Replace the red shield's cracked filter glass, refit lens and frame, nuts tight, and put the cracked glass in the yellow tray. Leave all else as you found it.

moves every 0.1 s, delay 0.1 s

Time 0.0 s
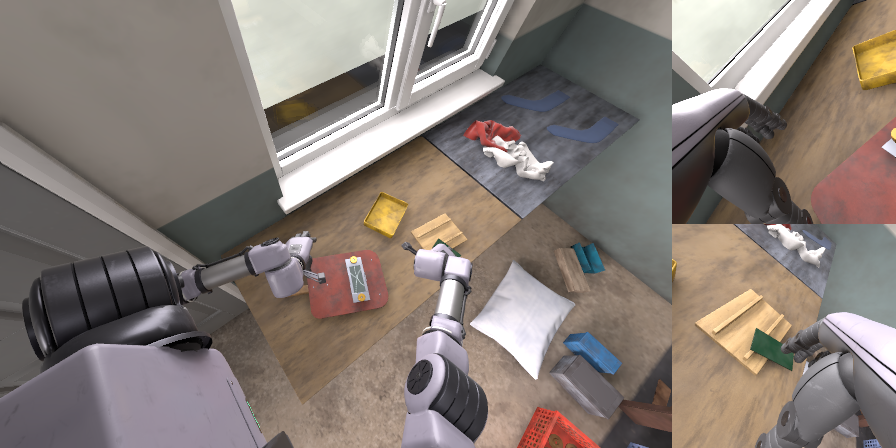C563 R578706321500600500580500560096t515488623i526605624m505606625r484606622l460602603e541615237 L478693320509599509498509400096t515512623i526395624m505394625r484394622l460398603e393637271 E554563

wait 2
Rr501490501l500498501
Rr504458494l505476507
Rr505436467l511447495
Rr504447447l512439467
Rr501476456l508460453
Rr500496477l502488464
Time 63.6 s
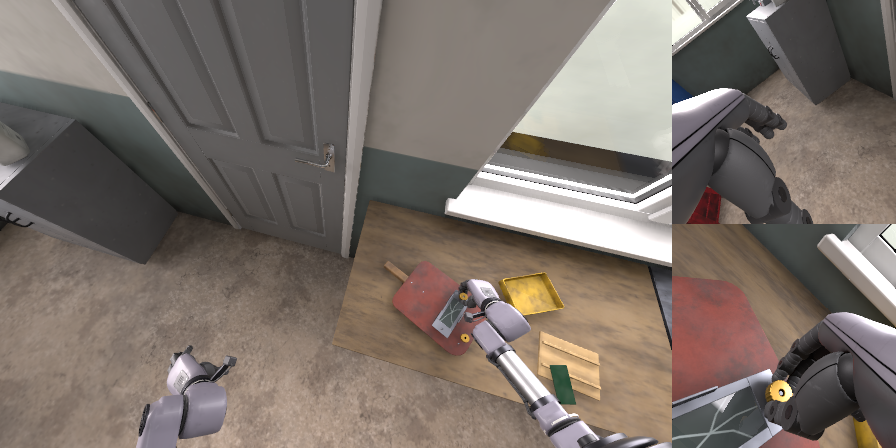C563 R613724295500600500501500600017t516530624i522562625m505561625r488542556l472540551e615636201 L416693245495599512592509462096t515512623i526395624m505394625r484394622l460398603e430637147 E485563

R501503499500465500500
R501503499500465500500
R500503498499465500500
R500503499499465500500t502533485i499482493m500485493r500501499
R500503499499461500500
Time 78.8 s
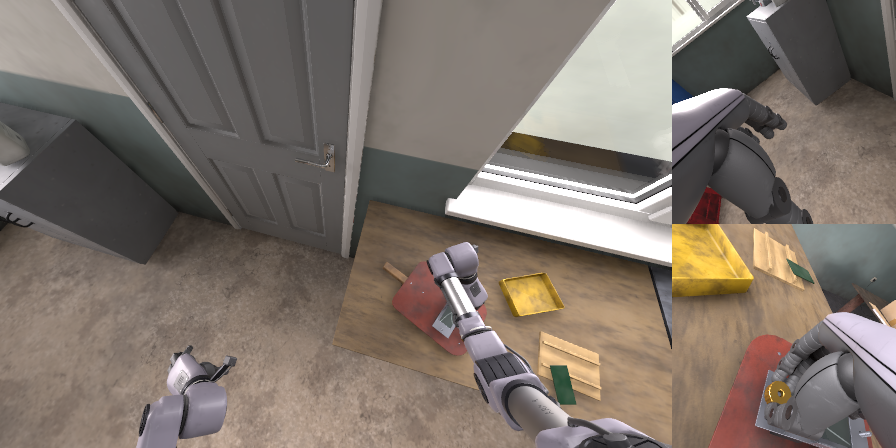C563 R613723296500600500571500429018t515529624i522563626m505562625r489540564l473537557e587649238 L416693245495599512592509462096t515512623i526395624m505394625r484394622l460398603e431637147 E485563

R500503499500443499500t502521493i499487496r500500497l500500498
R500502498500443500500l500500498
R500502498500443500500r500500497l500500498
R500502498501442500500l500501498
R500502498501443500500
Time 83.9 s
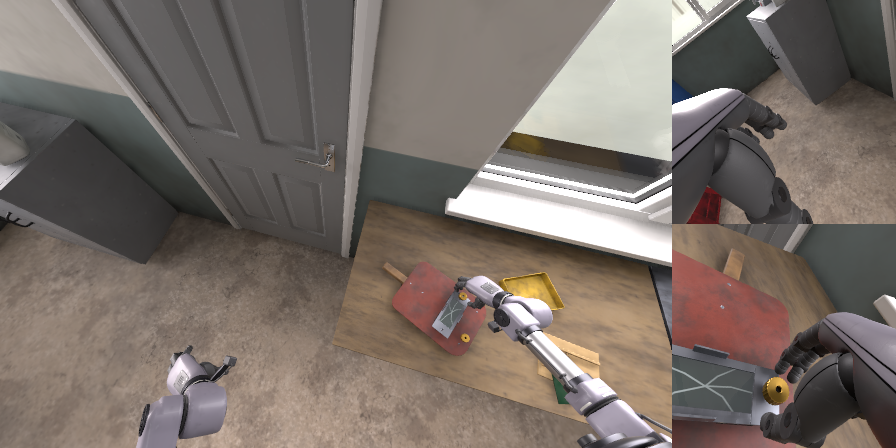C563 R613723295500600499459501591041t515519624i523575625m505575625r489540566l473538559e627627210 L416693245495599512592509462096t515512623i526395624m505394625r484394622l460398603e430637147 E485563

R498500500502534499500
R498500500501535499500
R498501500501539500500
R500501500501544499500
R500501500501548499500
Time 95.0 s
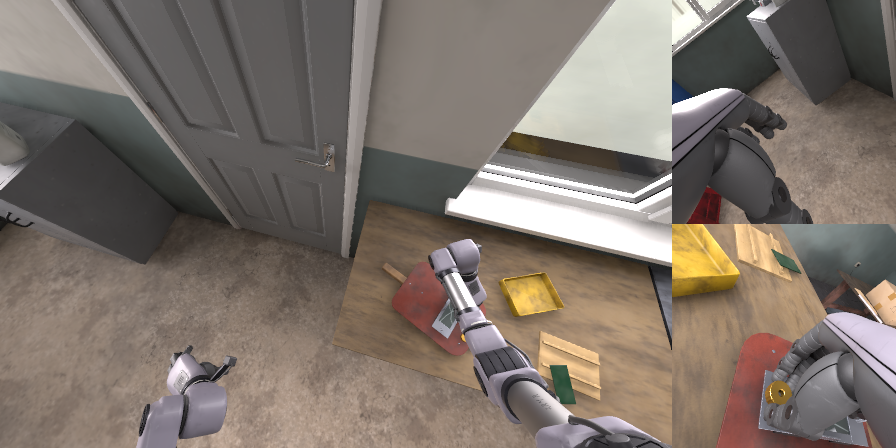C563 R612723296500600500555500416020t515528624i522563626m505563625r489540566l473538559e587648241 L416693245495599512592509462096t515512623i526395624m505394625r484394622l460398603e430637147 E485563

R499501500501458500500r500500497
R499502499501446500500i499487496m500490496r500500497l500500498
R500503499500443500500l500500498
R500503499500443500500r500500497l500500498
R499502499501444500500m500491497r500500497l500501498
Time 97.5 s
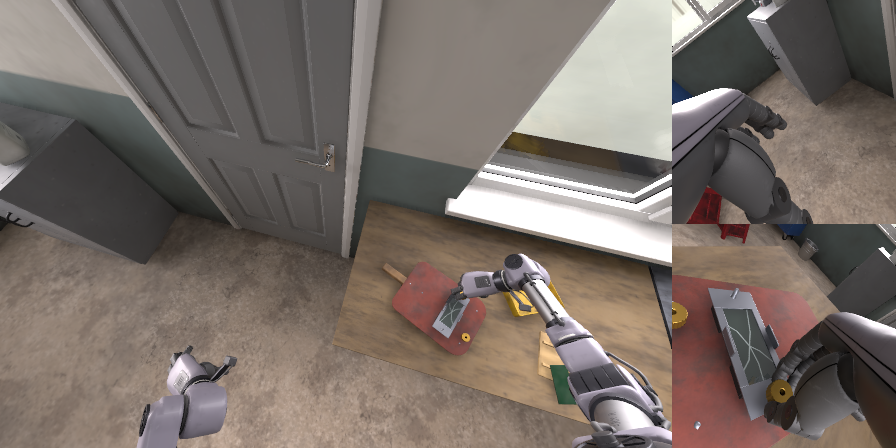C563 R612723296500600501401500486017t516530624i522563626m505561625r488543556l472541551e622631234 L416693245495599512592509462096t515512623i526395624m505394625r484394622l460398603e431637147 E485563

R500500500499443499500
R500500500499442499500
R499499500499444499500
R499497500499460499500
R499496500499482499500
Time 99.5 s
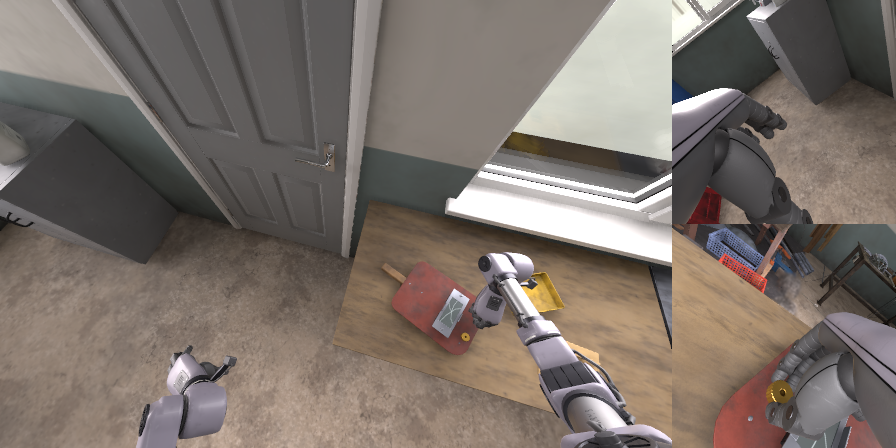C563 R622722280500600500467500406018t514530624i522562626m505562625r488543556l472541551e613638235 L416693245495599512592509462096t515512623i526395624m505394625r484394622l460398603e430637147 E485563

R499511500
R500509500t503520493
R500507500
R500505500
R500502501500500499500
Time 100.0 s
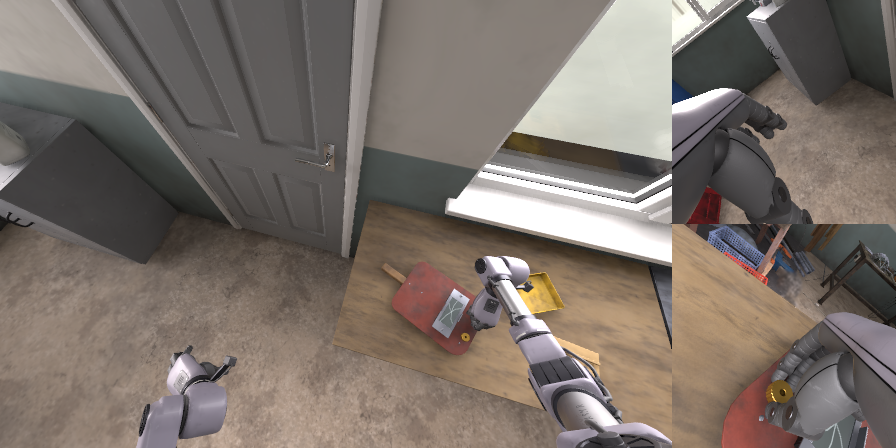C563 R622727279500600500467500406018t515530624i522563626m505562625r488543556l472541551e609640237 L416693245495599512592509462096t515512623i526395624m505394625r484394622l460398603e431637147 E485563

hold
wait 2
Rt501510497i499493498m500496498
R500500500500501500500t499500500i500499500m500499500
R500500500500500500500t500499500i500501500m500501500
Ri500501500
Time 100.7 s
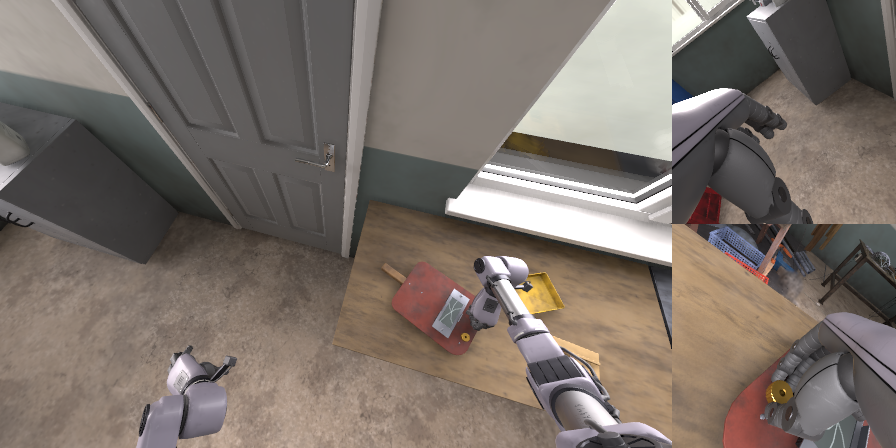C563 R622727279500600500466500406019t515529624i522563626m505562625r488543556l472541551e609640237 L416693245495599512592509462096t515512623i526395624m505394625r484394622l460398603e431637147 E485563

Rt501500500i500501500m500501500
R500499500500501500500i500501500m500501500
R500496500t500496500i501506500m500506500
R500492500t500491500i501510499m500510500r500498504l500498504
R500486500t500490500i501510499m500510500r500497507l500499504
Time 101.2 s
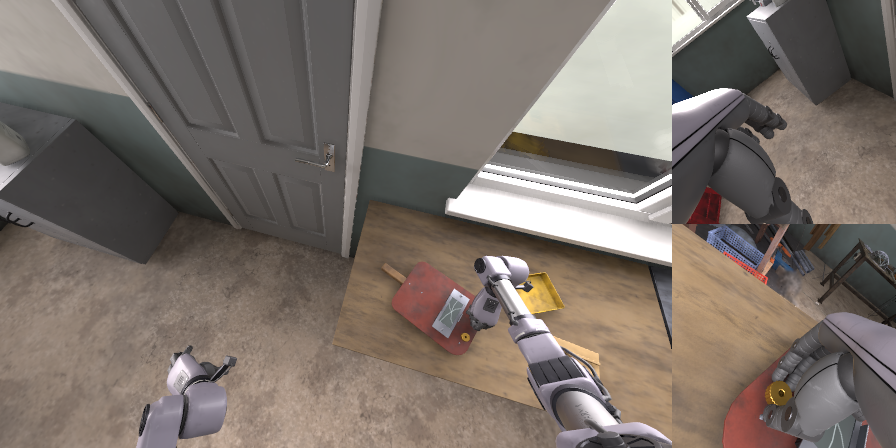C563 R622727279500600500466500406024t515526624i522566626m505565625r488543556l472541551e609640237 L416693245495599512592509462096t515512623i526395624m505394625r484394622l460398603e431637147 E485563

R500482499t500495500l500499504
R500487499i500502500r500499505l500499505
Rr500500504
Rl500499504
Rl500499502
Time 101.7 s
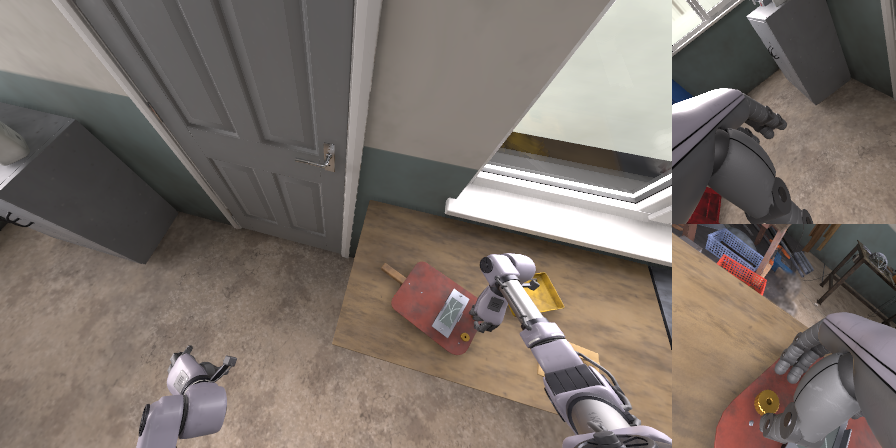C563 R622721279501600500466500406042t515519624i523575625m505575625r489540564l473538558e614637234 L416693245495599512592509462096t515512623i526395624m505394625r484394622l460398603e430637147 E485563

R498499501t500498500i500502500m500502500
R490494502500505500500t500495500i500505500m500505500
R478490504500511500500t500492500i501508500m500508500
R467491505500515500500t500489500i501510500m500510500
R460495506500518501500t500490500i501510500m500510500
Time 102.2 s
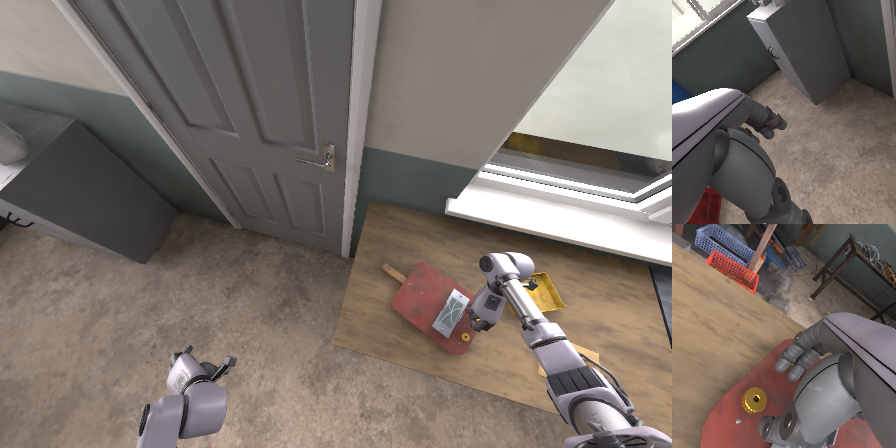C563 R617718280501600500459500409050t515515624i523579625m505579625r489540566l473537560e615637233 L416693245495599512592509462096t515512623i526395624m505394625r484394622l460398603e431637147 E485563

R463500506500516501500
R471503505500516501500
R484503503500529501500
R495501500500544501500
R502499499500553500500
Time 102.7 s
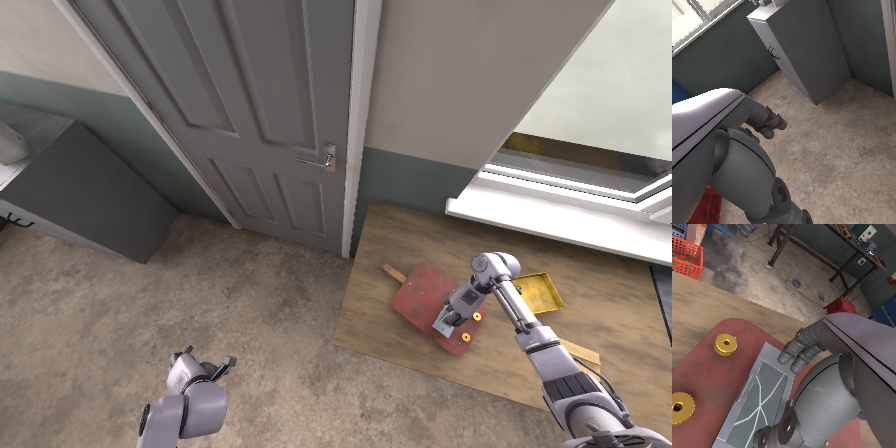C563 R601718283500600500429500429069t515505624i524589625m505589625r489540566l473537560e615638230 L416693245495599512592509462096t515512623i526395624m505394625r484394622l460398603e431637147 E485563

R502499499500555501500
R500500500501554501500
R501500500501555501500
R501500499501553500500
R501500499501549500500
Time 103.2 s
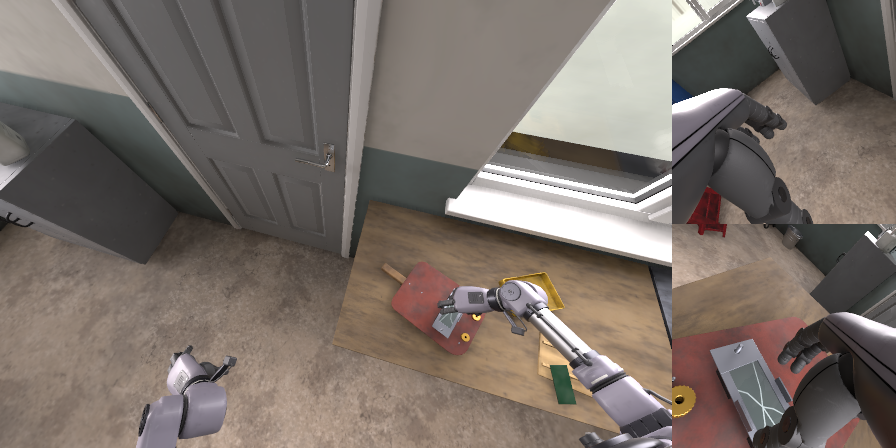C563 R601718283501600499402501519070t515505624i524589625m505589625r489540566l473537560e632622217 L416693245495599512592509462096t515512623i526395624m505394625r484394622l460398603e430637147 E485563

R499499500502533501500
R499499500502514501500
hold
hold
R500507500501499499500
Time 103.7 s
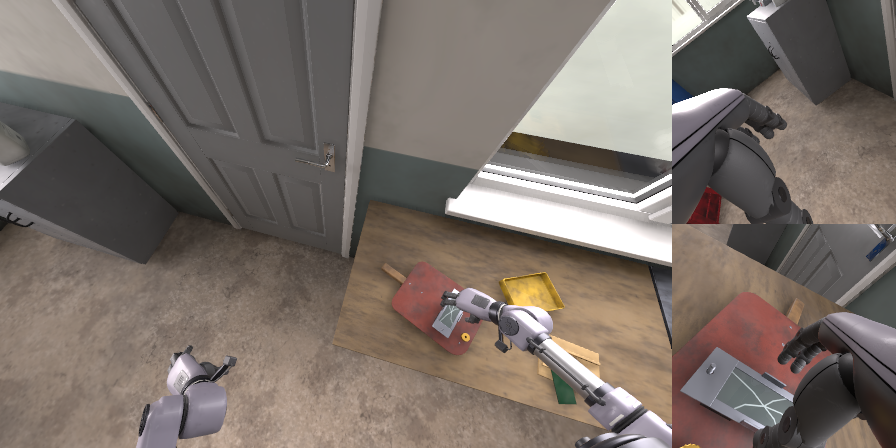C563 R601718283500600499423500564070t515505624i524589625m505589625r489540566l473537560e633619207 L416693245495599512592509462096t515512623i526395624m505394625r484394622l460398603e430637147 E485563

R500514500501498499500
R500515500
R501512500
R501508500
R499505500
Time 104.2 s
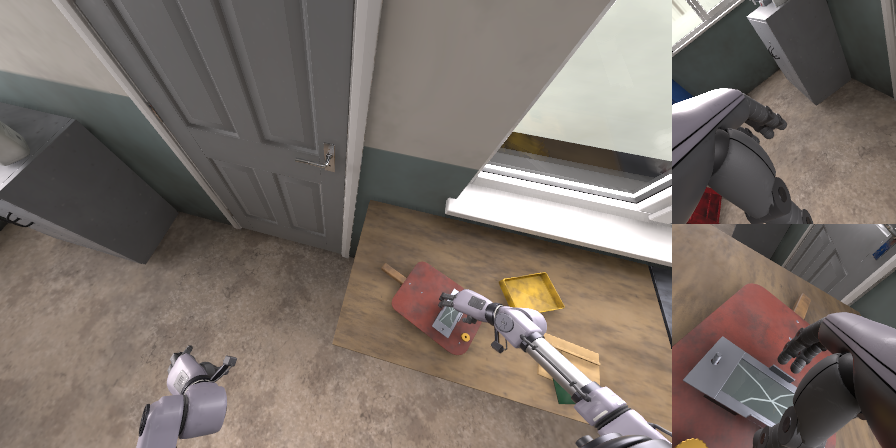C563 R601723283500600500422500562070t515505624i524589625m505589625r489540566l473537560e629624207 L416693245495599512592509462096t515512623i526395624m505394625r484394622l460398603e431637147 E485563

R500503500
hold
R500500500
hold
Rt500503500i500498500m500498500
Rt500506500i499494500m500495500
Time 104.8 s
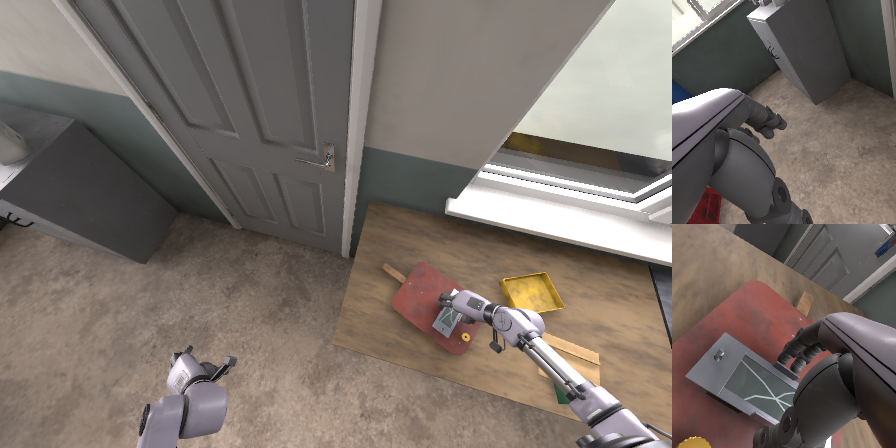C563 R601725283500600500422500562070t515505624i524589625m505589625r489540566l473537560e628625207 L416693245495599512592509462096t515512623i526395624m505394625r484394622l460398603e431637147 E485563

Rt500509500i499491500m500491500
Rt500505500i499490500m500490500
Rt500504500i500495500m500495500
Ri500499500m500499500
Rt501511499i500497500m500497499r500500498l500500498
Rt501518498i500493499m500494498r500500497
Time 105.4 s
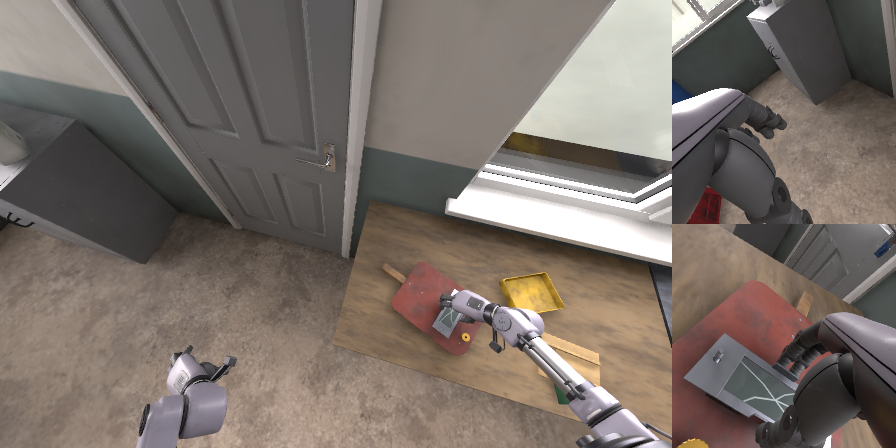C563 R601725283500600501422500562057t515510624i524582625m505582626r489540566l473537560e628625207 L416693245495599512592509462096t515512623i526395624m505394625r484394622l460398603e431637147 E485563

Rt501518498i499492499m500492498l500500497
R500497500t501518498i499490499m500490498r500500497
R500492500r500500497l500500498
R500487500t501518498l500500498
R501484500r500500497l500500498
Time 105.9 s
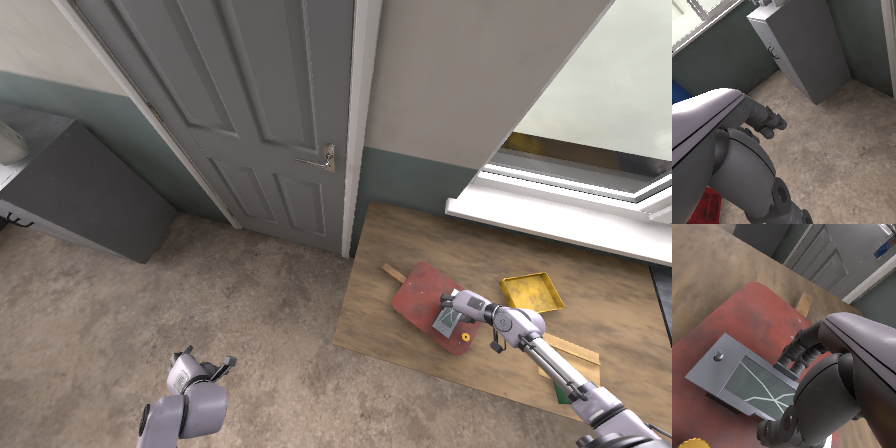C563 R601723282500600500422500562055t515512624i524582625m505582625r489540562l473537556e629624207 L416693245495599512592509462096t515512623i526395624m505394625r484394622l460398603e431637147 E485563

R501489500
Rr500501497l500501498
hold
hold
R491497507r500501498l500501498
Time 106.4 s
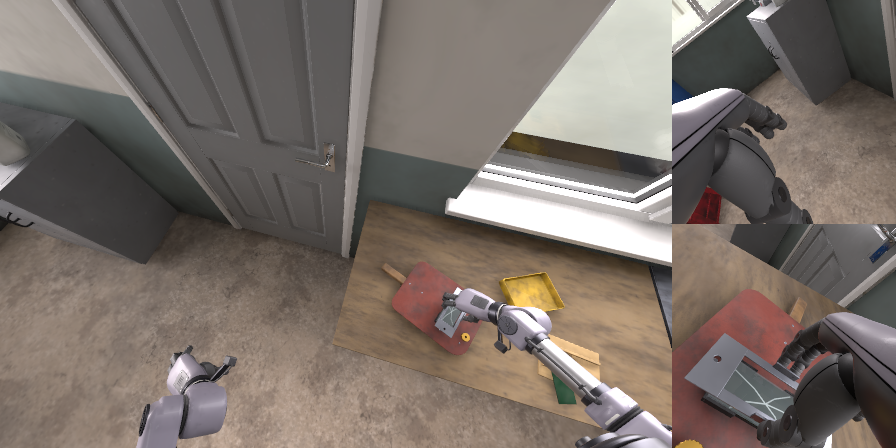C563 R601719282501600500422500562055t515512624i524582625m505582625r488541558l473538553e632620207 L416693245495599512592509462096t515512623i526395624m505394625r484394622l460398603e431637147 E485563

R481494515
R472495523
R469498526
R467502527r500501500l500501499
R468506526500501500500
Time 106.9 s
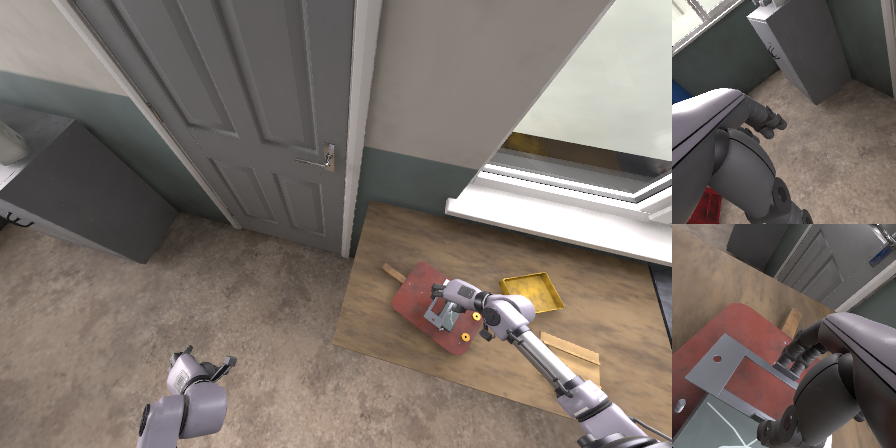C563 R591718291500600500422500562055t515512624i524582625m505582625r488542556l472539551e624630208 L416693245495599512592509462096t515512623i526395624m505394625r484394622l460398603e431637147 E485563

R474509521
R482511515
R491512507500500500500
R497513502
R500512500
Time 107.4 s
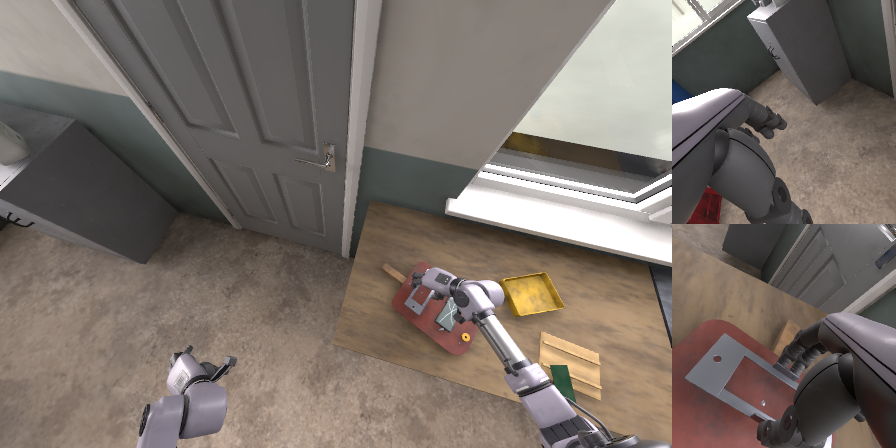C563 R579723300500600500422500563055t515512624i524582625m505582625r488543556l472540551e608642213 L416693245495599512592509462096t515512623i526395624m505394625r484394622l460398603e431637147 E485563

R500510500
R501507500
R501505500
hold
hold
